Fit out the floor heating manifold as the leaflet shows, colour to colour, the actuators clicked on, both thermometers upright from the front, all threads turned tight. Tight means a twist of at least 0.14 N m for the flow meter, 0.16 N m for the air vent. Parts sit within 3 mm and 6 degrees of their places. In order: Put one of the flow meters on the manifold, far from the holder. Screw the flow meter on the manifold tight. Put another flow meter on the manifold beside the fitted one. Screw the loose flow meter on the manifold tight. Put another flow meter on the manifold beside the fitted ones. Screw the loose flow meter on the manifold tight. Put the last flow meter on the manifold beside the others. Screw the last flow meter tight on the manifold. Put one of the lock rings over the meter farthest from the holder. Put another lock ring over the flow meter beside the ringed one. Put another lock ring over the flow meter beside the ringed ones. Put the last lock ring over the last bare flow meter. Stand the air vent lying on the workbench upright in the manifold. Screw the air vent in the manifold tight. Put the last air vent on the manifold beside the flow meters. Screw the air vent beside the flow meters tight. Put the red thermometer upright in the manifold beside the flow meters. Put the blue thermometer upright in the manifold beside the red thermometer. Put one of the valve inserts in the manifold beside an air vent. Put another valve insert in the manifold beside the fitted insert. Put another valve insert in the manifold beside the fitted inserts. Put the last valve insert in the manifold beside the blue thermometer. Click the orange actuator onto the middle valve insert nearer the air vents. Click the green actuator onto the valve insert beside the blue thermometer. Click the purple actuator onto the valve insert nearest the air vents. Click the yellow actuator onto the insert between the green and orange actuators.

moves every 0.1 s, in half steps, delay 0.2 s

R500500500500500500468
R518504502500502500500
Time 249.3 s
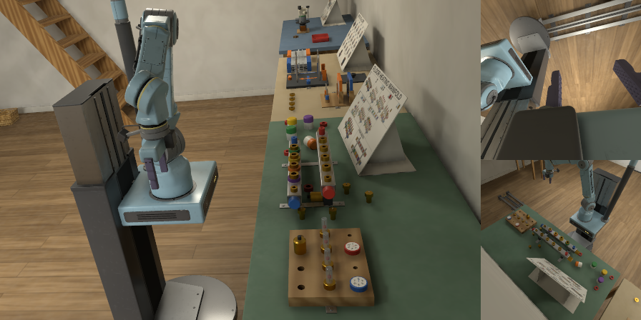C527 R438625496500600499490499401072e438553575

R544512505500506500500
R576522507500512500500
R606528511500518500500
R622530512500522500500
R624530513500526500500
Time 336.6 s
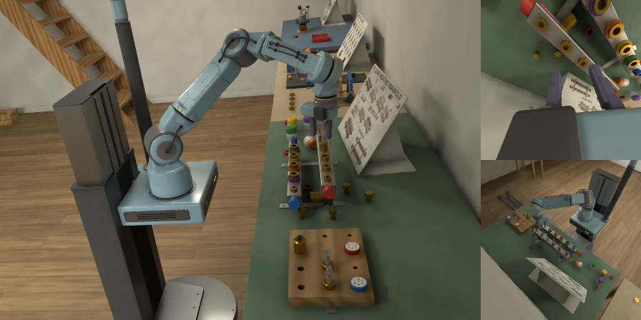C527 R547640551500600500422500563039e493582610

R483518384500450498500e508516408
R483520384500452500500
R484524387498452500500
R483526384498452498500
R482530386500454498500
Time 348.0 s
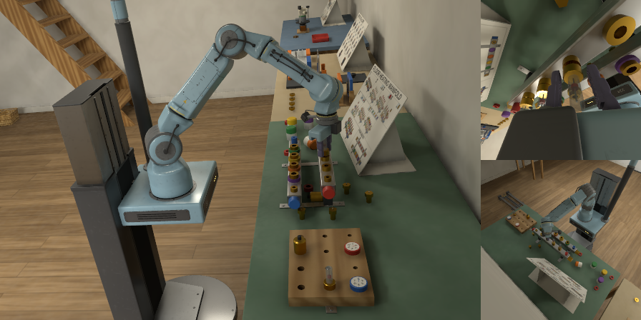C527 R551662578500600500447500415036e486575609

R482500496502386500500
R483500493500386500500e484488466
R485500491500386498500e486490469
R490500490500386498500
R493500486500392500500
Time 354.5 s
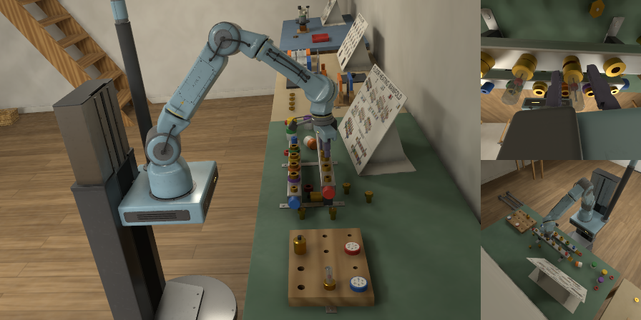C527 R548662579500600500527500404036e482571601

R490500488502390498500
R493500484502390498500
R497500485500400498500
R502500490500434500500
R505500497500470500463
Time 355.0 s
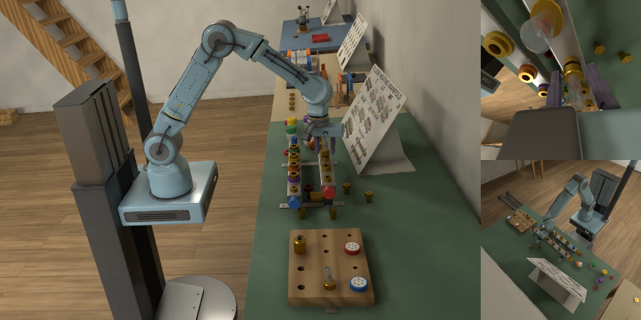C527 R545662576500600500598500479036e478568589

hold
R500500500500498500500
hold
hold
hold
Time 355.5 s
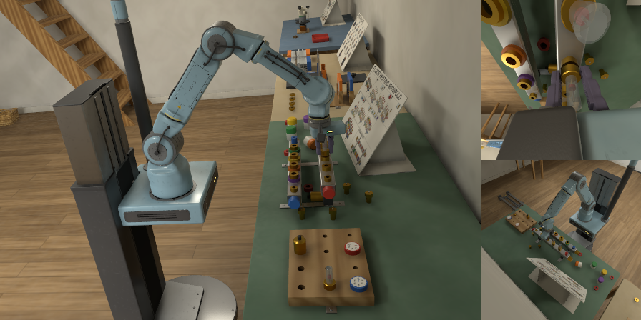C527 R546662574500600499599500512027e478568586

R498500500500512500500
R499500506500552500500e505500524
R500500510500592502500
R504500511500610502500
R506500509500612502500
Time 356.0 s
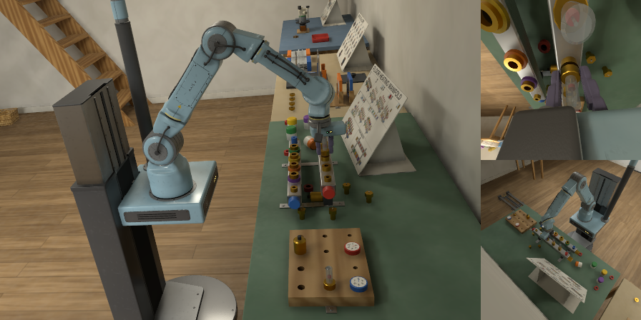C527 R546662575501600500600499495026e479568588

R507502507500612502500
R509502506500610502500
R509502504500612502500e516514544
R510502502500612502500
R510502500500612502500
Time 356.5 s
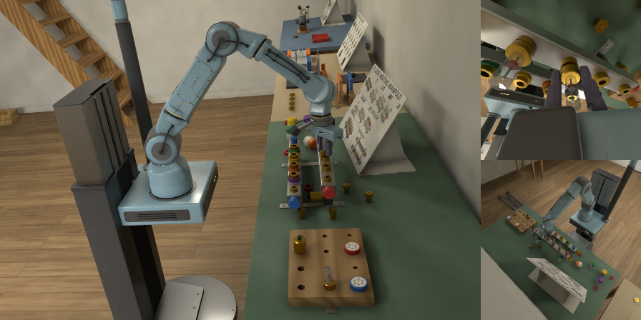C527 R548662578501600500545499411026e481570598

R511502498500612502500
R509502496500612502500
R507502493502612502500
R506502491502612502500e521528539
R504502491500610502500
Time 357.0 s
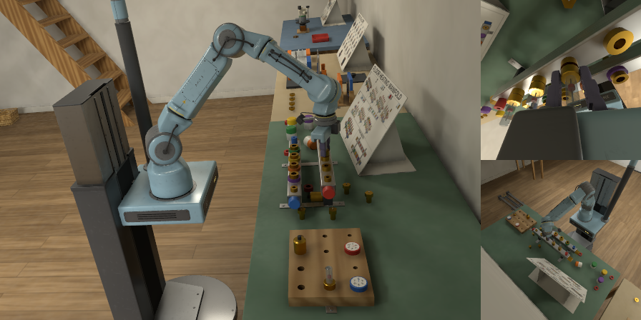C527 R551663577501600500444500417026e486574608

R502502490500612502500
R500502490500612502500
R498502489500610502500
R496502491500612502500e521536539
R494502491500612500500e520540541
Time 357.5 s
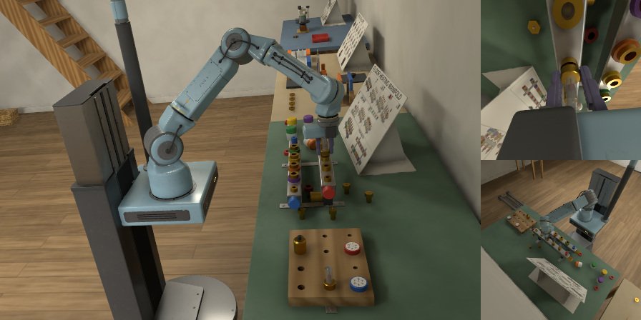C527 R553663574501600499400501509026e491582618

R493502493502612500500e519542538
R491500494500610500500e519544538
R493500496500600500500
R496500499500560500500
hold
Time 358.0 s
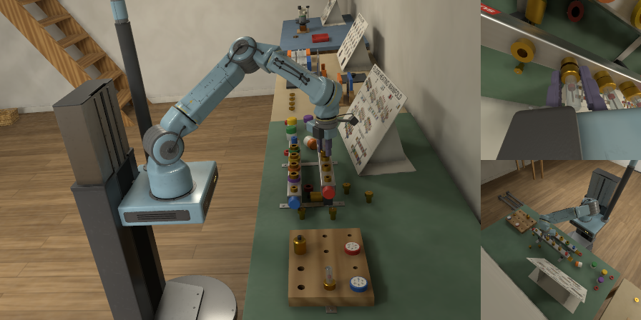C527 R550663572500600499459501591026e496592629

hold
R504500501500500500510
hold
hold
hold
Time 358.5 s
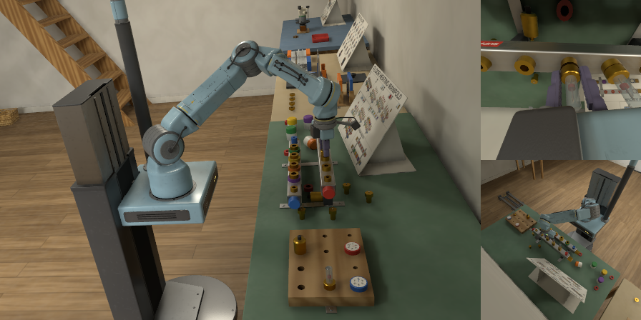C527 R549663571500600500485500599027e497596632

hold
R500500498500486500500
R505500497502466500500
R509500498502438500500
R512500502500408500500
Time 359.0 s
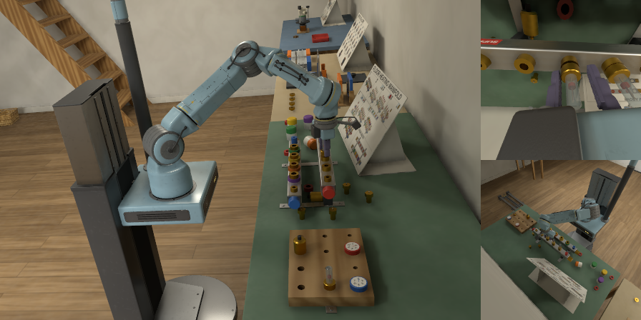C527 R550663571500600499481501598037e497595631

R513500509500390500500
R510500512500384500500
R507500516500382500500e482466468
R505498517500386500500e484470470
R501500516502386500500e482470466
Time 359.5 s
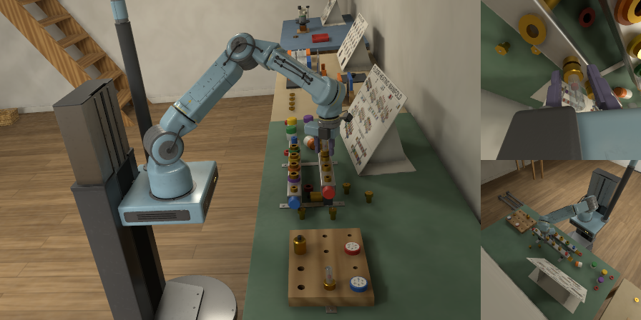C527 R553663573500600500413500549037e493586622

R497500516502384500500e480470465
R493500515500386500500e478472465
R491500515500384500500e478472465
R487498512502386500500e478474465
R484498509502384500500e478474465
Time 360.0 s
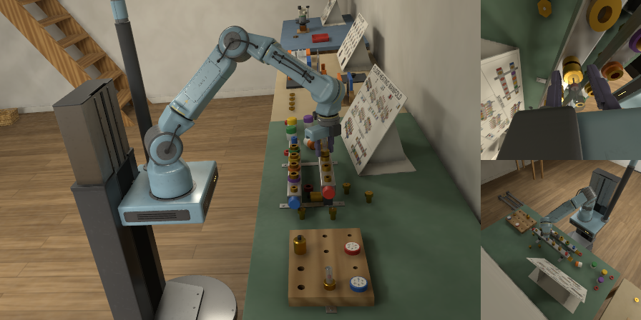C527 R553663577500600500417500444037e488578612

R483500505500386498500
R484500501500386498500
R484500497500386500500
R485500495500384500500
R485500491502384498500
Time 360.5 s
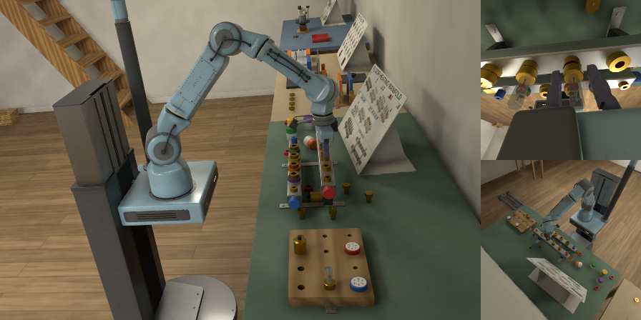C527 R549663579500600500512500401037e483571602

R488500487502388500500
R493498484500390500500e490496467
R495500485500390498500e490498467
R496500487502408498500e494498468
R502500492502446500500
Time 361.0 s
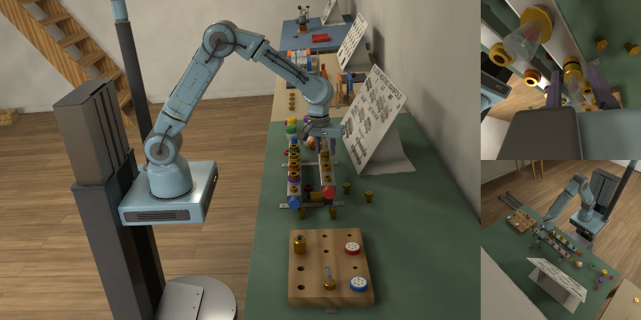C527 R546663576500600499594500465037e479568591

R504500499500476500463
hold
hold
hold
hold
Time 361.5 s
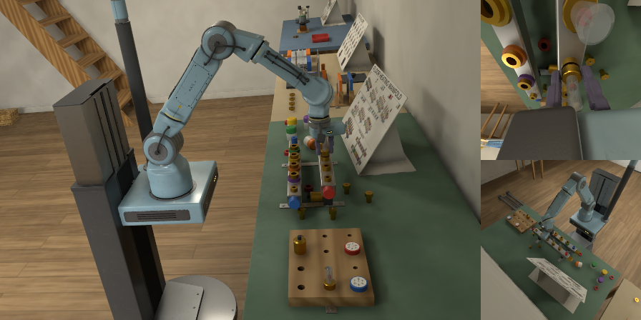C527 R546663575500600500599500512027e478568586

hold
R498500502500522500500
R499500506500566500500
R502502509500602502500
R504502511500614502500
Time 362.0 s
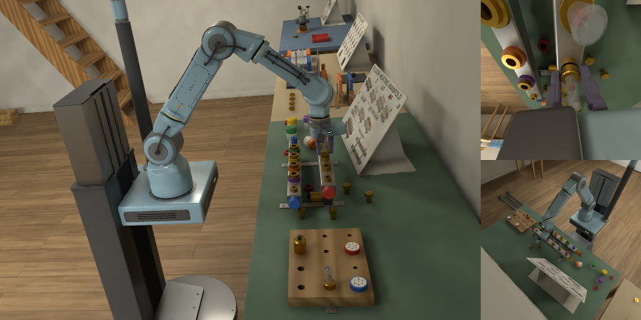C527 R546663575500600500600500506026e478568587

R506502509500614502500
R507502507500612502500
R507502506500610502500
R509502504500612502500e516516544
R510502502500610502500e518518544
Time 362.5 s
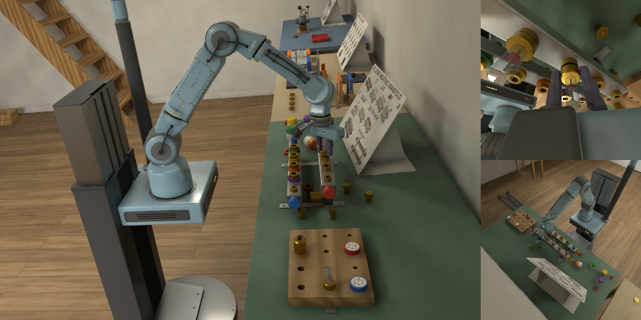C527 R548663578501600500558499418026e481570596

R508502500500610502500e518518540
R509502496500614502500
R507502495502612502500
R506502493502612502500
R504502493502612502500
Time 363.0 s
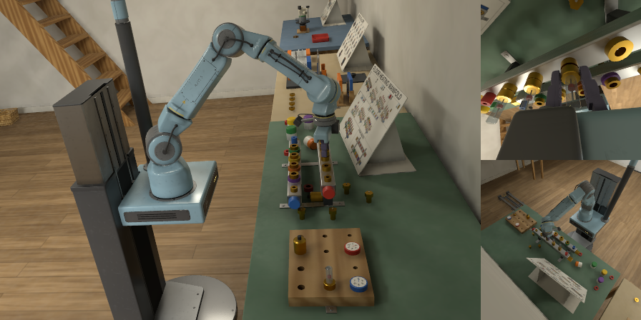C527 R551663577501600499457500410026e485574607

R502502490502612502500e521530539
R500502490502610502500
R500502490500610502500
R498502491500612502500
R496502491500612502500
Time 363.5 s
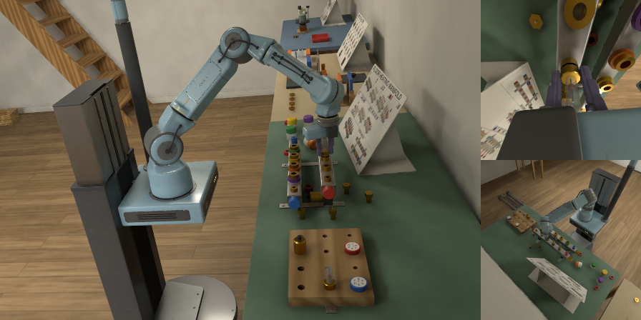C527 R553663574501600500400501493026e490581617

R493502493500610500500e520540541
R493502494500610500500e520544541
R491502496500612500500e519544538
R494502499500588500500e514536529
R498500500500546500500
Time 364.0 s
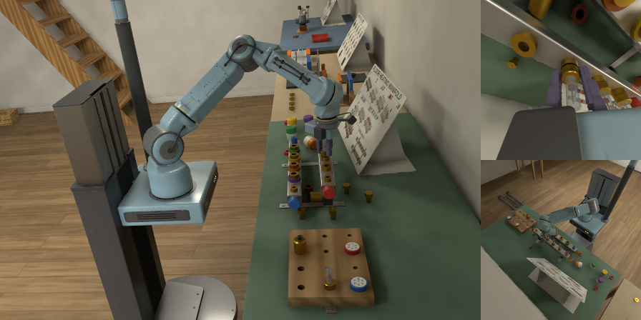C527 R551663572500600499446501584026e495591627

hold
hold
R504500501500500500510
hold
hold
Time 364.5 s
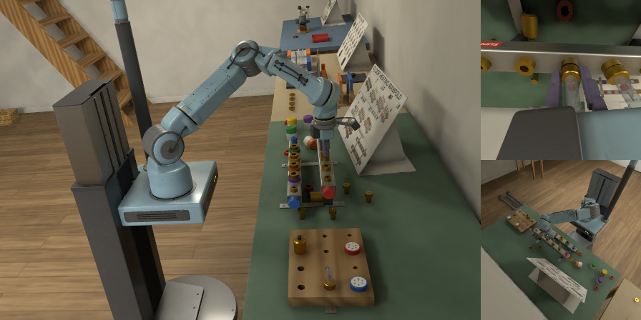C527 R549663571500600500485500599026e497595631

hold
R500502500500496500500
R502500498500482500500
R507500497502462500500
R511500498502430500500
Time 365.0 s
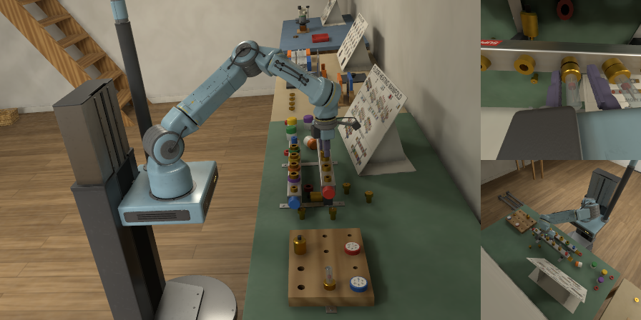C527 R550663571500600499484501599037e497595631

R511500504500400500500
R512498511500386498500e482462468
R509498514500386498500e484466468
R507500516500384500500
R503500517500386500500
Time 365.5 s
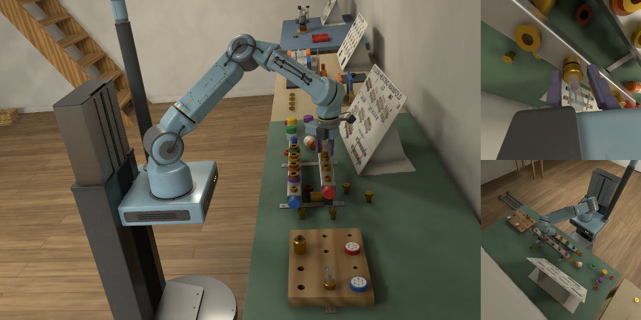C527 R552663572500600500422500563037e494588623

R501500516500386500500
R497498516500384500500
R491498515502384500500
R487500514502384500500e480476469
R486500509500386500500
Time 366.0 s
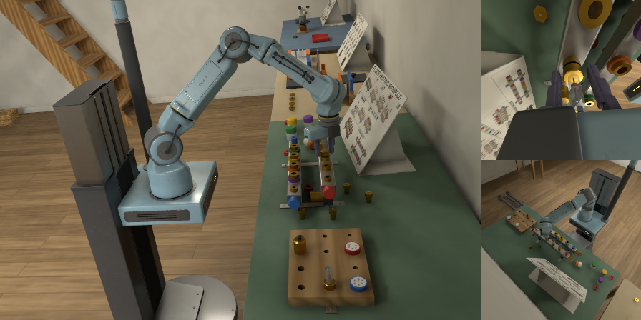C527 R553663576501600500409500458037e489578613

R486500507500386500500
R483500503500388500500
R484500501500386498500
R484498497500386498500
R485498493500386500500
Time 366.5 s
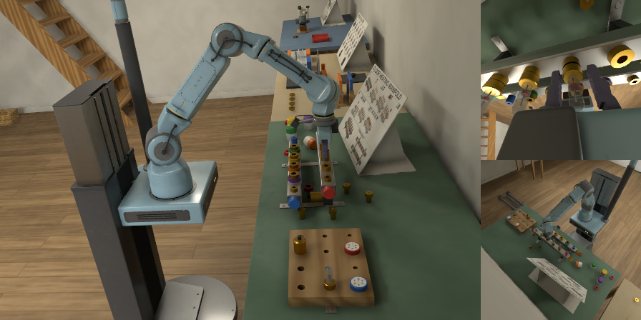C527 R549663579500600500497500400037e483572603

R485500491502386500500
R488500487502388500500e489492465
R493500484500392498500
R497500485500392498500
R498500487502418500500
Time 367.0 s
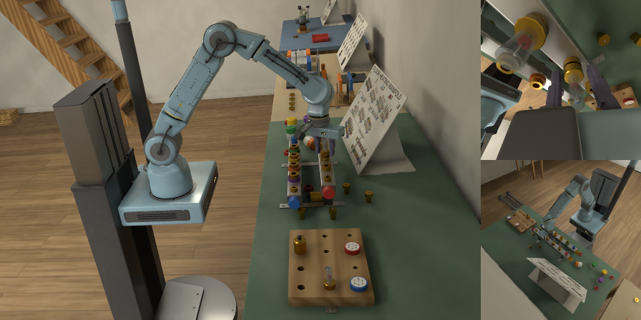C527 R546663577500600500587500451037e479569592

R504500493502454500463
R504500499500482500500
R502500500
hold
hold
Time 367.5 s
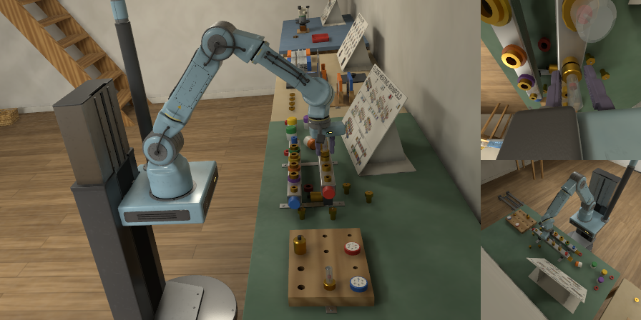C527 R546663574500600500599500512029e478569586

hold
R498500502500504500500
R499502504500536500500
R500502510500580500500
R502502513500604500500
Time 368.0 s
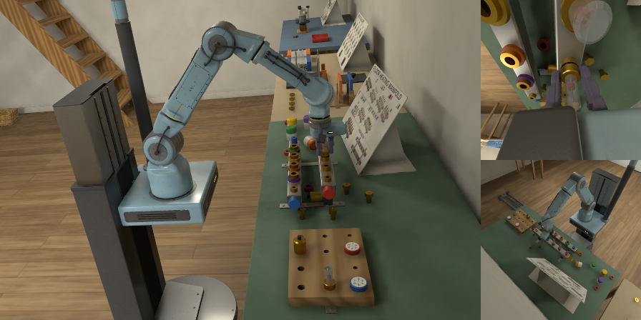C527 R546663574500600500599500511026e478569586

R504502511500612502500
R506502509500612502500e513508546
R509502508500612502500
R511502506500612502500
R511502504500612502500
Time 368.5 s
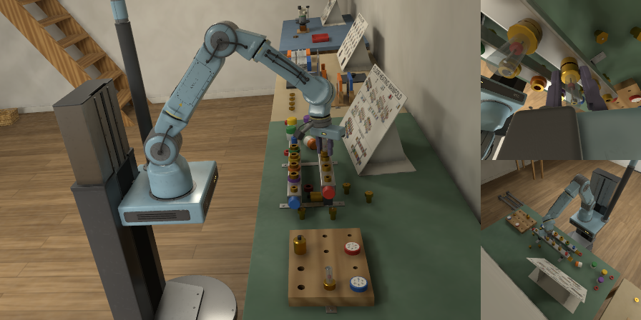C527 R547663577501600500569500428026e480569595

R512502500500612502500
R511502498500612502500
R511502496500610502500
R509502494500612502500e522526541
R508502491500612502500e522528541
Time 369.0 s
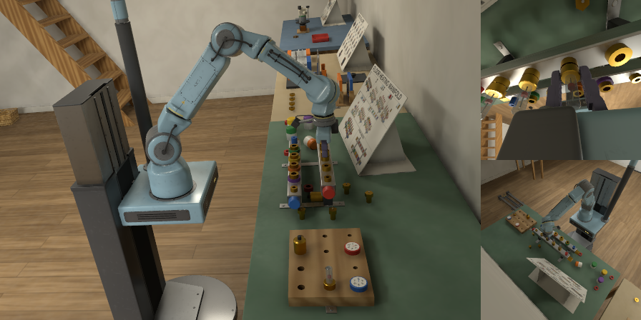C527 R550663578501600500471500404026e484573605

R506502491500612502500e521528539
R504502489500610502500e521530537
R502502488500610502500e521532537
R498502487500612502500e519532537
R496502489500612502500e519534537
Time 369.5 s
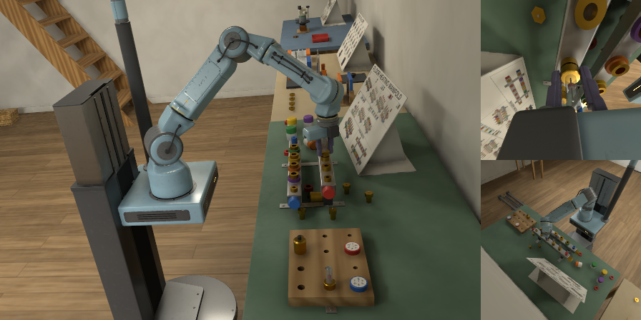C527 R553663575501600500402501479026e490580616

R494502491500610500500e519536537
R492502490500612500500e519540538
R491502492500612502500
R489502494500610500500
R493502496500576500500
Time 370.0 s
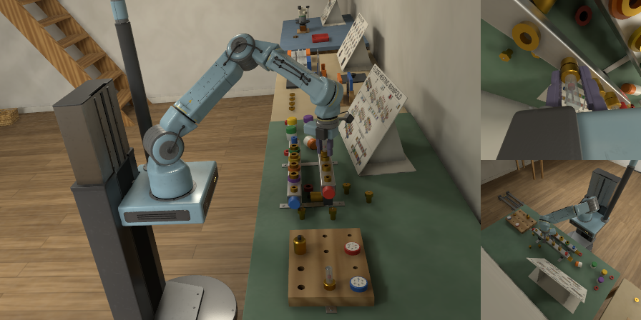C527 R551663572501600500434501575026e495589626

R498502500500530500500
hold
R502502500500500500500
R502502500500500500510
hold
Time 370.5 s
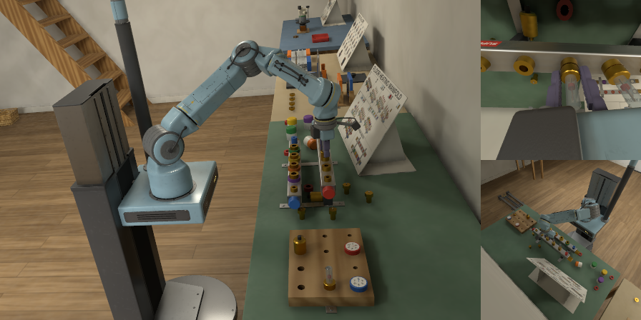C527 R550663571500600500484500599026e497595631

hold
hold
hold
R502500498500486500500
R505500497500466500500
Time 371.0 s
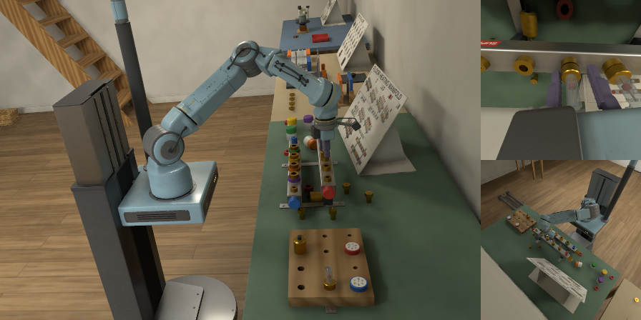C527 R550663571500600500485500599036e497596631

R509500498500434500500
R511500504502404500500
R513498509502388500500
R512498513500386500500e484466466
R507500516500386500500e484470470
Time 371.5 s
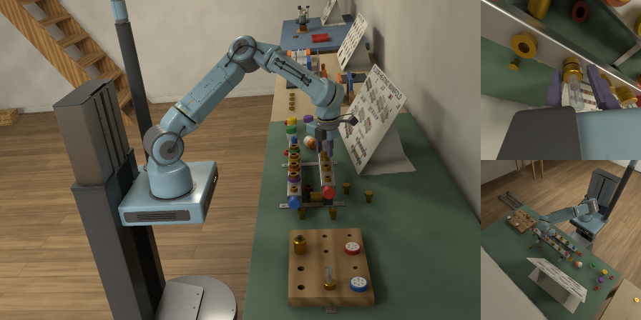C527 R552663572500600500432500573036e495590625

R505500517500384500500e482468468
R501498516500384498500e480468465
R496500518500384500500e480470465
R491500515500384500500e480472465
R489500512502386500500
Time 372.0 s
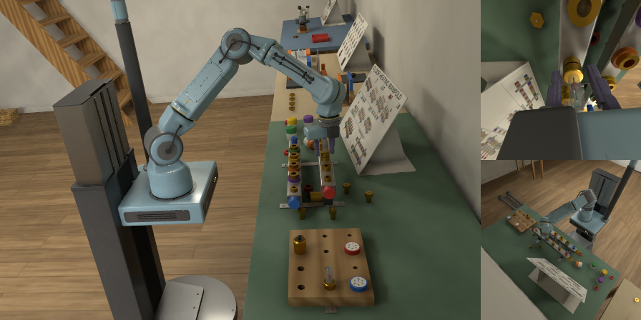C527 R553663576501600500404500472036e490581616

R485500511502384500500
R486498507500384500500
R483498505500386498500
R484500501500386498500
R484500497500384500500
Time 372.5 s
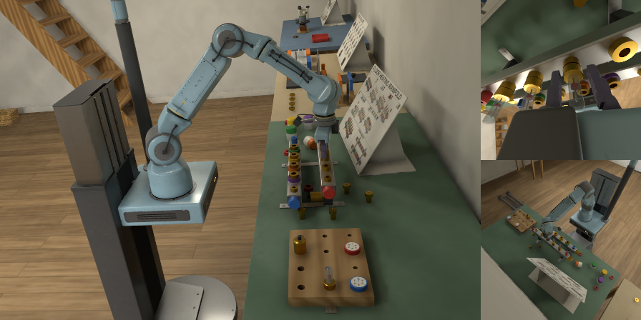C527 R550663579500600500481500402036e485574606

R485500493500386500500e486488467
R485500491502386500500
R488500487502388500500
R493500484500392498500
R495500485500390498500
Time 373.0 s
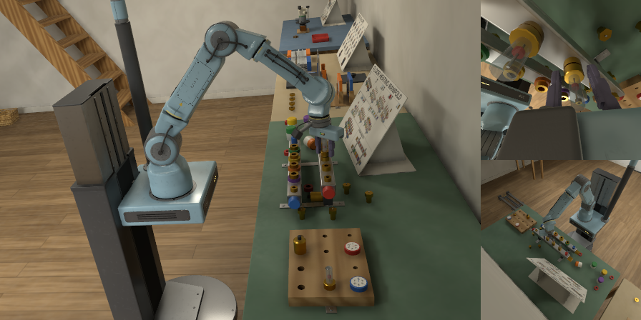C527 R546663577500600500579500439036e480569595

R498498489502410500500
R504500493502448500500
R505500497500478500463
hold
R500500500
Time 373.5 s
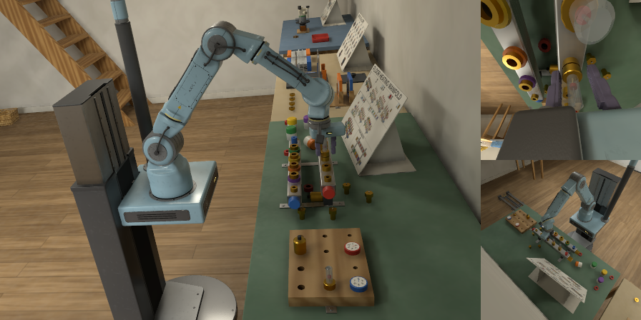C527 R546663574500600500599500511036e478569585

hold
R498502500500500500500
hold
R498502502500526500500
R498502508500572500500
